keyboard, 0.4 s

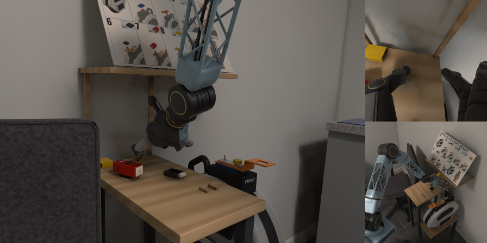R -83 213 824, -38 62 69, 76 -21 61, 74, tips 0 -50 176, 30 122 159, 0 48 178, -30 122 159. Base. Camera 1059, 1 15 99, 100 -3 0

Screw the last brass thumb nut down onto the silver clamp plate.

> d46 s17
